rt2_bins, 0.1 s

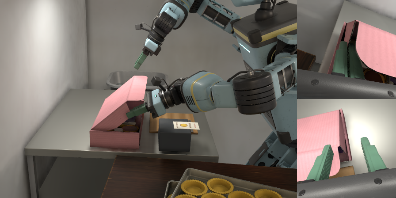R 583 -49 222, 53 -1 -85, 0 -100 1, 47. L 589 269 128, 90 3 -44, 7 -99 8, 1. Base. Camera 509 1333 580, 2 -94 -35, -100 -3 3

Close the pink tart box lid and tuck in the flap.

0 135 134 126 127 134 128 133 128 128 128 128 128 128 249 128 128 128
